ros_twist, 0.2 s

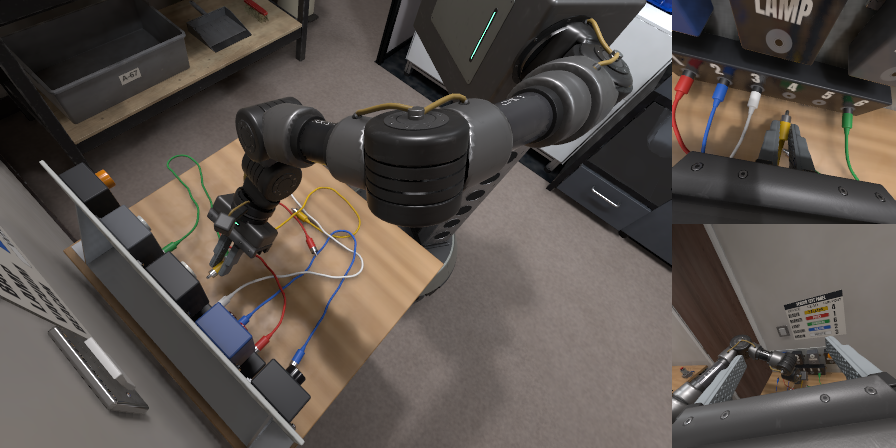R 411 -43 544, 57 82 -7, 81 -58 -8, 110. L 645 320 60, 50 34 -80, 56 -83 0, 13. Base. Camera 592 605 699, -23 -45 -86, -96 23 14

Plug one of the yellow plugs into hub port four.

right_twist: {linear: {x: 0.000, y: 0.000, z: 0.000}, angular: {x: 0.00, y: 0.00, z: 0.00}}
right_gripper: {position: 0.110}
left_twist: {linear: {x: 0.049, y: 0.033, z: -0.031}, angular: {x: 0.00, y: 0.00, z: 0.00}}
left_gripper: {position: 0.000}
cmd_vel: {linear: {x: 0.000, y: 0.000}, angular: {z: 0.00}}
